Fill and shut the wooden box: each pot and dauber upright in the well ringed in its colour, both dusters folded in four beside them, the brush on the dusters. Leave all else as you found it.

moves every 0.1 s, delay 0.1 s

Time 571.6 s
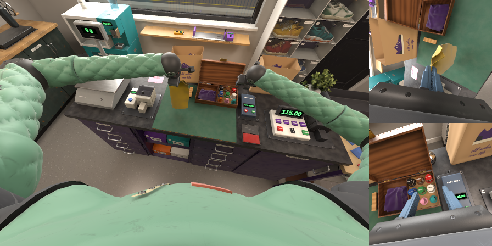C558 R590653418511582556598500481059e668605292 L492630404510586550483551416003e366576347 E500558

L531496504e533500519
L531498503500499500500
L532498502
L532498500
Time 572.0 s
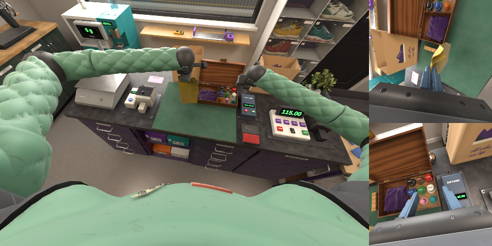C558 R590653418511582556598500481059e668605291 L506629406509586549484550415003e379576355 E500558

L532498499
L532498499
L532499499e537502513
L533500498
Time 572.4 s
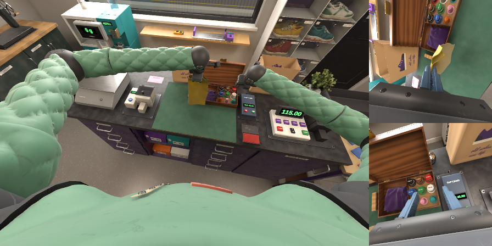C558 R590653418511582556598500481059e667605291 L521629407509586549484550415003e393577360 E500558

L531500498
L525500497
L515500498
L507499497
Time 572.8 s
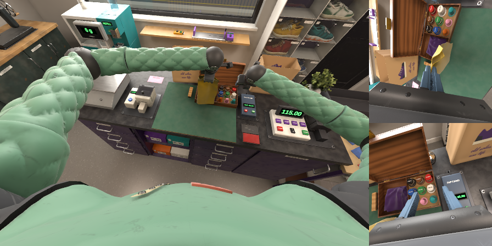C558 R589653418511582556598500481059e667605291 L533630407509586549484550415003e403578363 E500558

hold
hold
hold
hold
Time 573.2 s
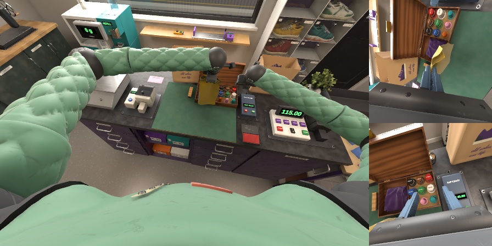C558 R589652418511582556598500481059e667605292 L535630406510586550484550415003e404578363 E500558

hold
L499499499
hold
hold
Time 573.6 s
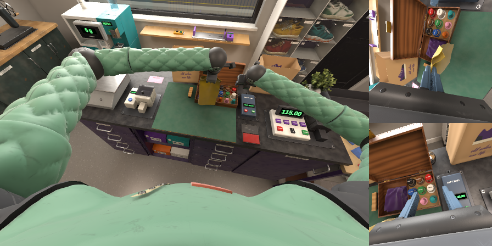C558 R590653418511582556598500481059e667605291 L535630406509586550484550415003e404578363 E500558

hold
hold
hold
hold
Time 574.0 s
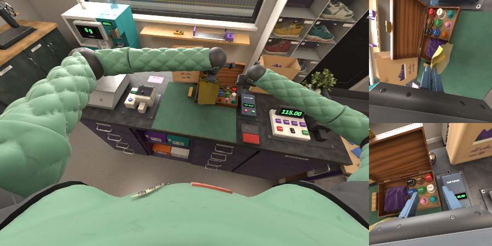C558 R590653418511582556598500481059e667605292 L535630406510586550484550415003e404578363 E500558

hold
hold
hold
hold
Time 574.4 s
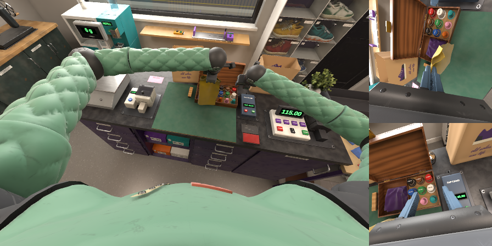C558 R590653418511582556598500481059e667605292 L535630406509586550484550415003e404578363 E500558

hold
hold
hold
hold
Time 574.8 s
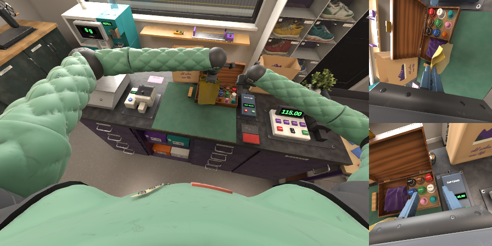C558 R590653418511582556598500481059e667605292 L535630406509586550484550415003e404578363 E500558

hold
hold
hold
L499499503499499500500
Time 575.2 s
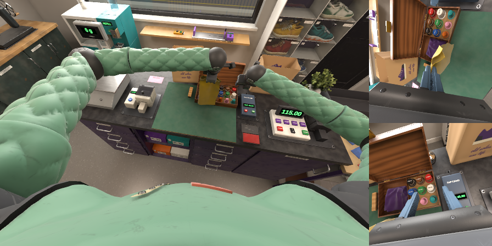C558 R590653418511582556598500481059e667605292 L535630406509586550484550415003e404578363 E500558

L498499507498499500500
L498500511497500500500
L499501512497501501500
L499502513497500501500
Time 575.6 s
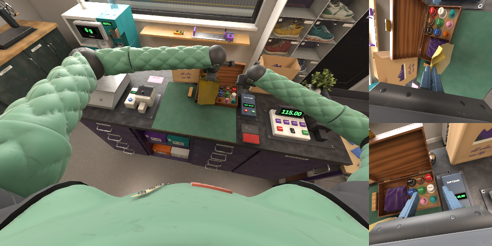C558 R590653418511582556598500481059e667605292 L534631410509588547484547413003e405578363 E500558

L500502513497500500500
L500503513497500500500
L500503512497500501500
L501504512497500501500
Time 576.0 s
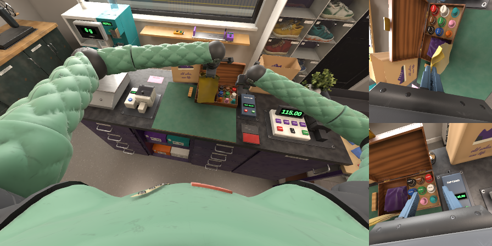C558 R590653418511582556598500481059e667605291 L535633417508590542483543411003e407579364 E500558

L501505512497500500500e515501503
L501506512497500500500
L501506512497500500500
L501506512498500500500
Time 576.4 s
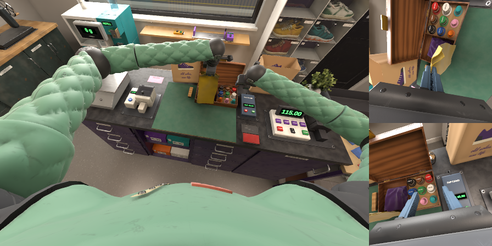C558 R590653418511582556598500481059e667605291 L536636423507592538483539409003e411579364 E500558

L501505512498500500500
L501505512
L501505512499500500500
L501505512499500501500
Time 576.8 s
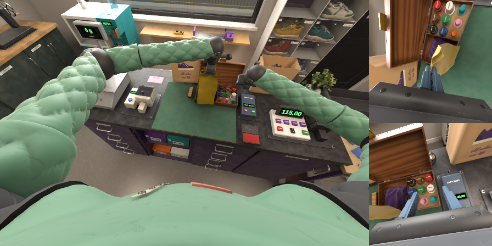C558 R589653418511582556598500481059e667605291 L537639429507593535483536408003e414580365 E500558

L502506512
L502506512499500500500
L501506513
L501506512
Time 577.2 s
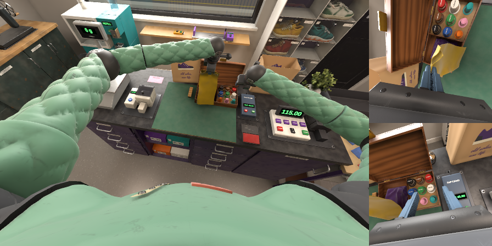C558 R589653418511582556598500481059e667605291 L538642435506594533483534408003e418581365 E500558

L502506512
L502506512
L501507511
L501508511
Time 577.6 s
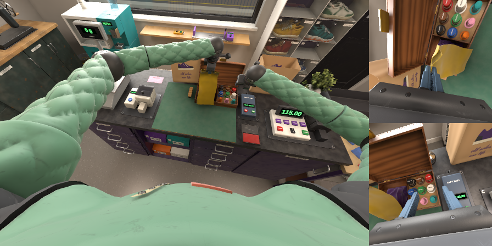C558 R589653417511582556598500481059e667605291 L539646440506594533483534408003e422583365 E500558

L501508510e519503501
L501509509501500500500
L501509509502500500500
L500511509502500499500
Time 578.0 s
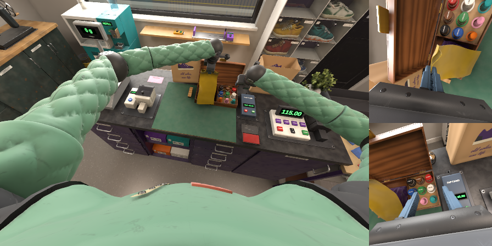C558 R589653417511582556598500481059e667605291 L540651446506594534483535408003e426584365 E500558

L500510508502500499500
L500508506
L501504503501500500500
hold
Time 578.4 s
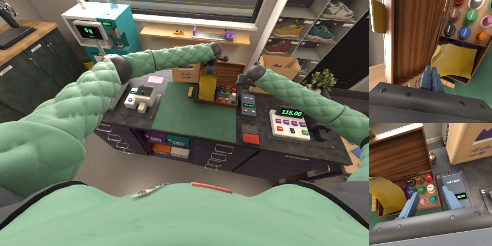C558 R589653417511582556598500481059e667605291 L540655449507593536483537409003e428586364 E500558

L499499499
hold
hold
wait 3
L500500502
